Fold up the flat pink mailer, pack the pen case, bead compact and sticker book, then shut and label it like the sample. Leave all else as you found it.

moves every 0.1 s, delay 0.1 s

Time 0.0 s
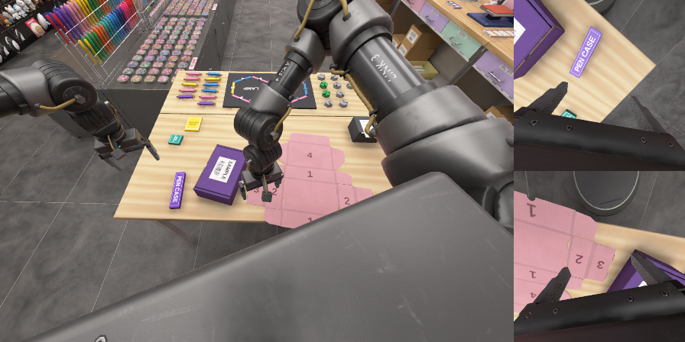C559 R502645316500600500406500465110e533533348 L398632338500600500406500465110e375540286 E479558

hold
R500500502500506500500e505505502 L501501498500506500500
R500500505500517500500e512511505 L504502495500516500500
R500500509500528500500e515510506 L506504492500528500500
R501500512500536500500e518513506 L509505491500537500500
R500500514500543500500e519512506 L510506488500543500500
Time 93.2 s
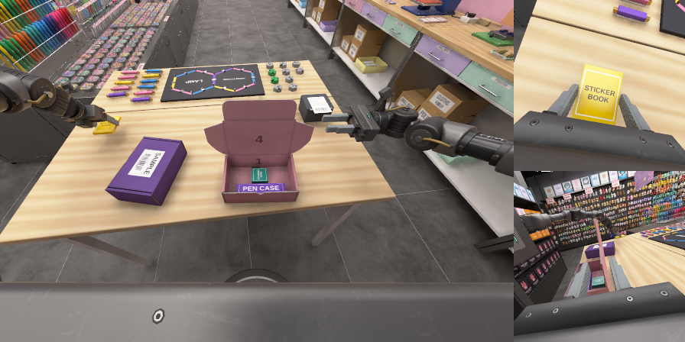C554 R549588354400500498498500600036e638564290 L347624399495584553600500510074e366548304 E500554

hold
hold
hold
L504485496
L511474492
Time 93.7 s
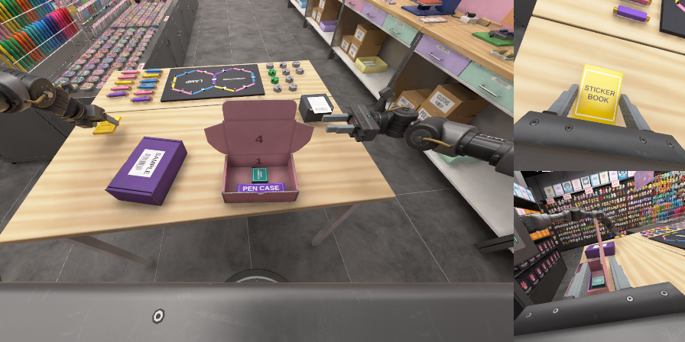C555 R549588354400500498498500600036e638564290 L347624399495585553600500510074e366547303 E500554

L524471482
L537478472500501500500
L547485465500507500500
L552492461499513499500
L554498460499519499500
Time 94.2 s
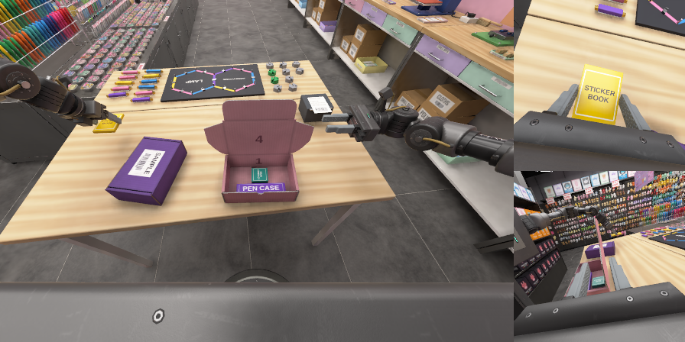C555 R549588354400500498498500600036e638564290 L366612384499584554600501501074e354538288 E500554

L555500459500521499500e485498474
L556501458500523499500
L556500459499523499500
L555500459499523500500
L556501459499523500500
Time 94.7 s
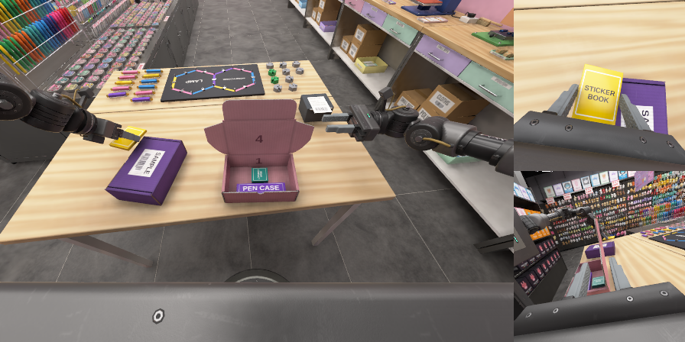C555 R549588354400500498498500600036e638564290 L393612363519584550593501463074e348538277 E500554

L555501459499522499500
L556501459499523499500e501498501
L557500460499523499500e503496506
L558500463500523500500e508493514
L561501467500523500500
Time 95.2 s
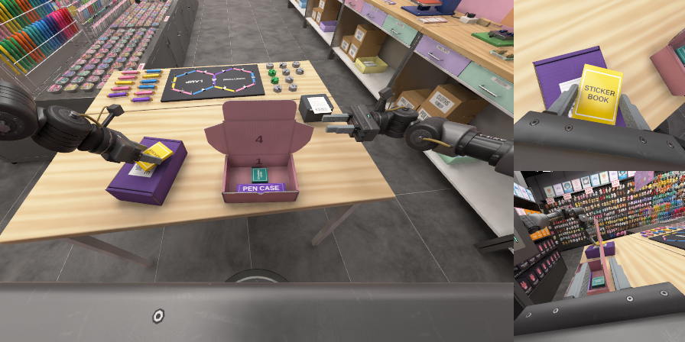C555 R549589354400500498498500600036e638564290 L419612344535585540575501434074e348538277 E500554

L563501473499523500500
L566500480499522499500
L567500486499522499500e537491548
L569500492500523499500e543489550
L569500498500523500500
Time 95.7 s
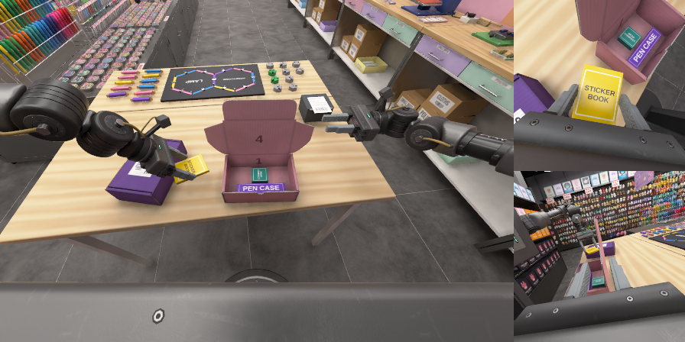C555 R549588354400500498498500600036e638564290 L451612332548585523543500410074e360534295 E500554

L569500501500522500500
L568500502500521499500
L568504502500520499500e559500538
L564511502500517500500
L555522502500510500500
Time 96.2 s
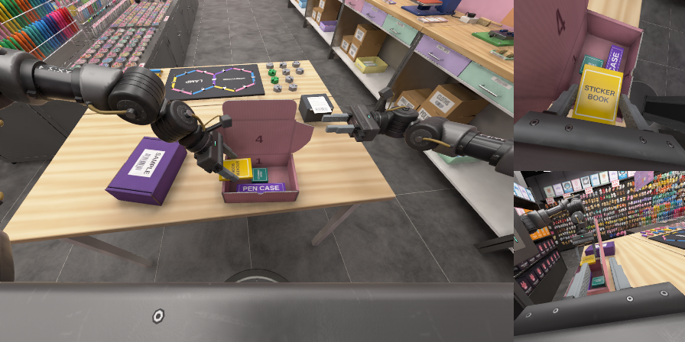C555 R549588354400500498498500600036e638564290 L486613332553585503506500400074e389532318 E500554

L542532501
L523535501
L509532500
L501523500
L499514500500500500510
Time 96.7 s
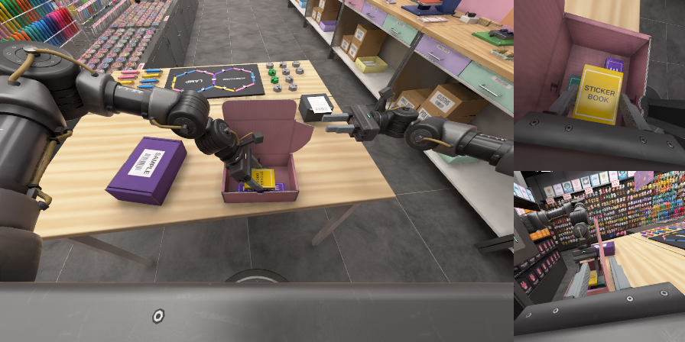C555 R549588354400500498498500600036e638564290 L502629332553585500501500400074e408545327 E500554

L499505501500500500508
hold
L499500500
hold
hold
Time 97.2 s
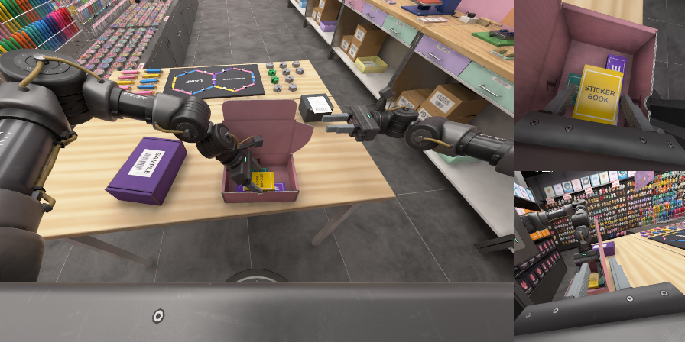C555 R549588354400500498498500600036e638564290 L502631332553585500501500400082e408546327 E500554

hold
L500492500
L500482500
L500473500e499476497
L500470499
L500466499
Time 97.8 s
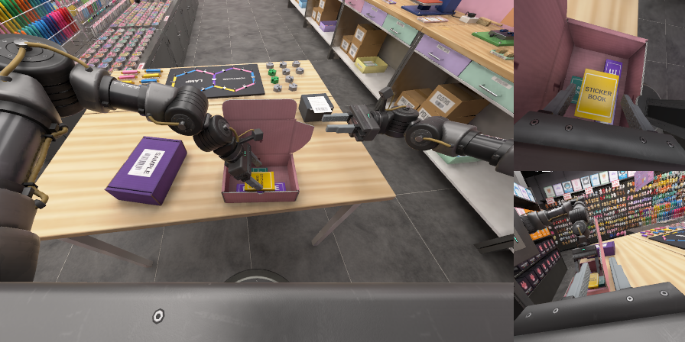C555 R549588354400500498498500600036e638564290 L502623333553585500501500400082e408540327 E500554

L499463500
L495463500
L491463500500500500496
L486465499
L482468499500500500492
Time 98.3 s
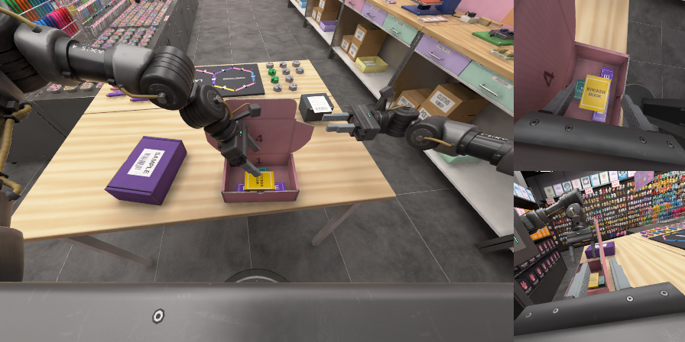C555 R549588354400500498498500600036e638564290 L499604332553585500501500400082e404527323 E500554

L476474499499499500494e476482485
L471478499497496498492e469488482
L466484499487484493500e456504479
L463491498477472488495
L462495499471465486500
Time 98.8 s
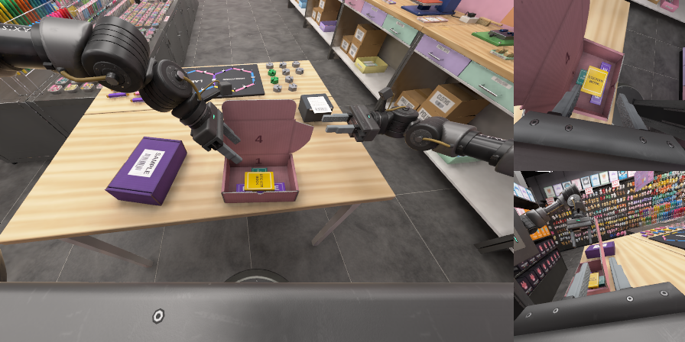C555 R549589354400500498498500600036e638564290 L483593332560580499521482404061e382524312 E500554

L462498498469464485494
L463499498467466485500
L463500498466468485494
L462500498463470485500e461526459
L462500498462472485495
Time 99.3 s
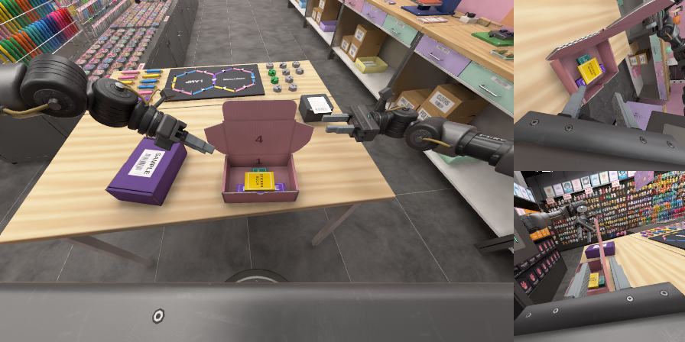C555 R549589354400500498498500600036e638564290 L464592331580560499554428457049e358540293 E500554

L462499500461474485500
L464497502460476486494
L468493508458478485500
L477488514457481485496
L494485520456483485500
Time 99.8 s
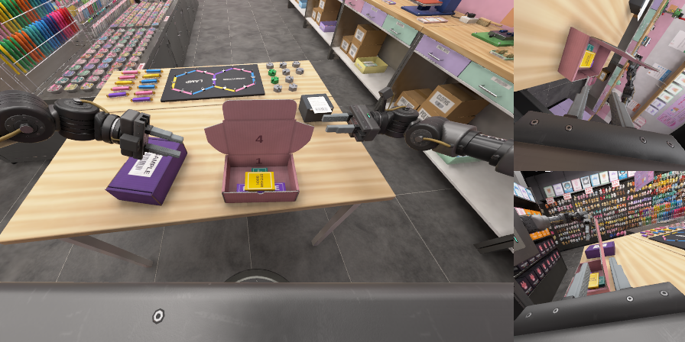C554 R549588354400500498498500600036e638564290 L447590334592540499538413531034e348549279 E500554

L513482523455484485500e506513514
L525482522454487485500e511514521
L529483520454491485500
L529485519453493484500
R498500500 L529486519455494484500
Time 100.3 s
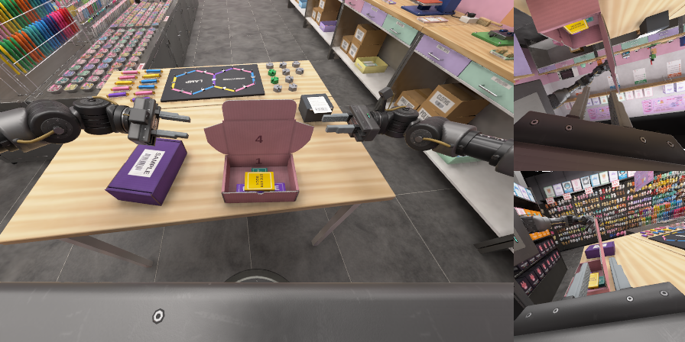C555 R549588354400500498498500600036e638564290 L457580345599511499505469595034e353559288 E500554

R491500500 L527487518467496488500
R483500499 L526487517480497493500
R475499499499500500500 L522488514491498497500
R469499499 L520491511
R467499500 L523494507e513498516
